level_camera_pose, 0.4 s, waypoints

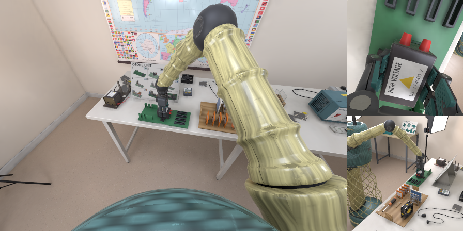R -71 672 695, 0 100 0, -22 0 -98, 58. Camera 731, 0 72 70, 100 0 0
R482668424500600500478500402058

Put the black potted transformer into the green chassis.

R482668423500600500478500402070
